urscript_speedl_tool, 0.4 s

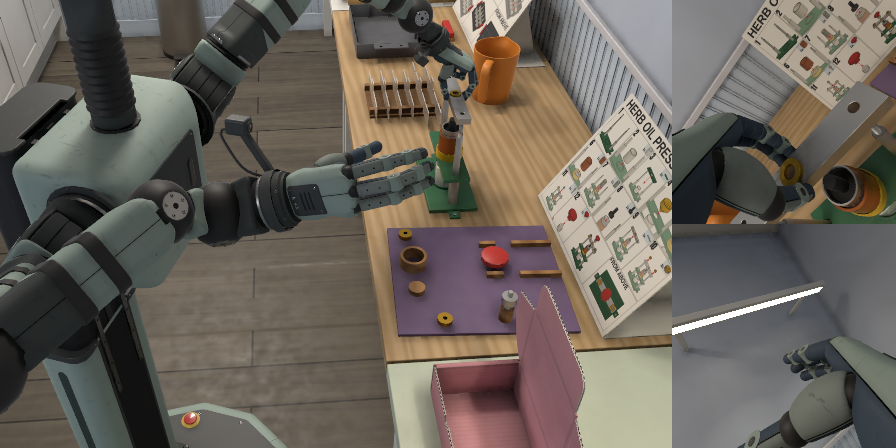R 57 428 603, 87 -11 48, 40 -42 -81, 81, tips 13 -10 103, 18 89 104, 3 90 105, -11 90 102. L 247 789 1326, 0 100 0, -100 0 -7, 24, tips 13 -21 104, 19 -57 105, 6 -57 105, -8 -36 47. Base. Camera 1032, -1 65 76, 100 1 0

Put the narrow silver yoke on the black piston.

speedl(in_tool([0.000, 0.000, 0.000, 0.00, 0.00, 0.00]), a=5) # right
rq_move(0) # right
set_thumb([0.000, 0.000, 0.000]) # right
set_index([0.000, 0.000, 0.000]) # right
set_middle([0.000, 0.000, 0.000]) # right
set_ring([0.000, 0.000, 0.000]) # right
speedl(in_tool([0.001, 0.000, 0.017, 0.03, 0.00, -0.02]), a=5) # left
rq_move(226) # left
set_thumb([0.000, 0.000, 0.000]) # left
set_index([0.000, 0.000, 0.000]) # left
set_middle([0.000, 0.000, 0.000]) # left
set_ring([0.000, 0.000, 0.000]) # left
set_base([0.000, 0.000, 0.000])
